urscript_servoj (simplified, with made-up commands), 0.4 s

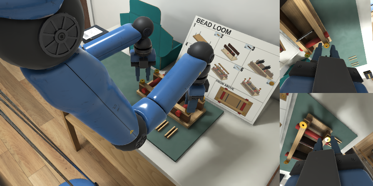R joints -2 15 94 0 -109 46, 522 -203 111, 0 0 -100, -70 -71 0, 30. L joints -23 21 85 0 -106 -109, 521 32 110, -1 0 -100, -75 66 1, 30. Torso joints 785. Base. Camera -16 -481 734, 51 51 -69, 70 -72 -1
right: servoj([-0.0279, 0.2619, 1.6325, -0.0002, -1.8957, 0.8024])
right: rq_move(173)
left: servoj([-0.3940, 0.3631, 1.4820, -0.0005, -1.8530, -1.9007])
left: rq_move(175)
set_torso([0.785])
set_base([0.000, 0.000, 0.0000])

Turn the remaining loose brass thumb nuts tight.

right: servoj([-0.0251, 0.3776, 1.5052, -0.0003, -1.8830, 0.5573])
left: servoj([-0.3728, 0.4398, 1.3961, 0.0008, -1.8426, -1.6894])
left: rq_move(167)
set_base([0.000, 0.000, 0.0002])
